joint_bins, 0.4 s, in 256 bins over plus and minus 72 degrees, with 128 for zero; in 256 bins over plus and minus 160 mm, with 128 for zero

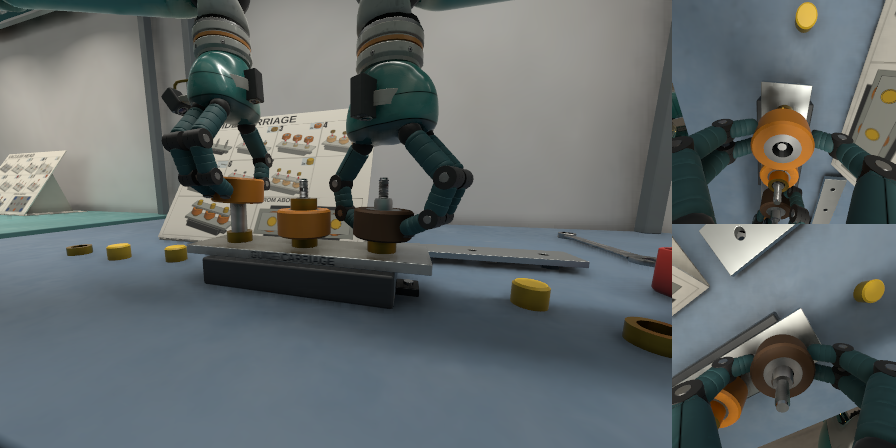R joints 125 36 -75 101 -79 91 32, 426 43 60, 0 -1 -100, -49 -87 1, 50, tips 0 -36 134, 12 30 130, -12 32 131. L joints 119 85 -72 121 -69 90 65, 427 217 95, -3 -7 -100, 100 2 -3, 50, tips 0 34 134, 12 -33 132, -12 -34 134. Torso joints 370. Base. Camera 183 25 102, 95 27 -14, 27 -96 0

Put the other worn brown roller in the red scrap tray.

128 128 128 128 128 128 128 71 128 128 128 128 128 128 128 128 128 126 128 127 129 126 126 128 72 128 128 128 128 128 128 128 128 128 128 128 128 128
